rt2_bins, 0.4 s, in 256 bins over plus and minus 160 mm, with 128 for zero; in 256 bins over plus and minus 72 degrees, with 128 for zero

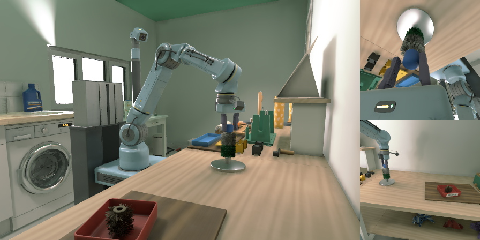R 544 -88 970, 0 0 -100, -57 -82 0, 42. Camera 748 -856 1091, -45 89 -12, 89 45 0

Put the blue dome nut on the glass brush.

0 128 126 128 128 128 133 105
